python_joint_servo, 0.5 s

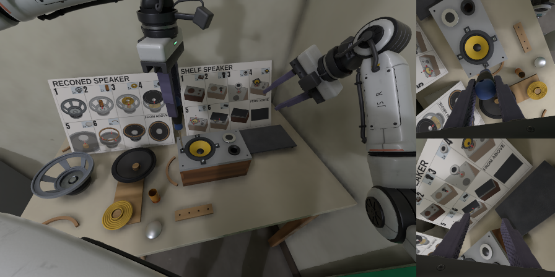R joints 63 3 -19 72 -136 96 55, 652 -34 251, 37 51 -78, -27 -74 -62, 57. L joints 118 44 -98 97 -69 98 -26, 454 218 291, 0 0 -100, -98 -19 0, 33. Torso joints 366. Base. Head 18 46. Camera 146 25 536, 66 22 -72, 31 -95 0
right.servo_j([1.102, 0.055, -0.333, 1.262, -2.374, 1.677, 0.957])
right.gripper.move(0.057)
left.servo_j([2.053, 0.773, -1.717, 1.692, -1.205, 1.716, -0.462])
left.gripper.move(0.033)
torso.move(0.366)
base.move(0.000, 0.000, 0.000)
head.move(0.318, 0.801)

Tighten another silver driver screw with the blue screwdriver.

right.servo_j([1.106, 0.054, -0.333, 1.259, -2.373, 1.678, 0.957])
left.servo_j([1.976, 0.773, -1.618, 1.687, -1.250, 1.769, -1.508])
left.gripper.move(0.001)
torso.move(0.365)
head.move(0.317, 0.801)
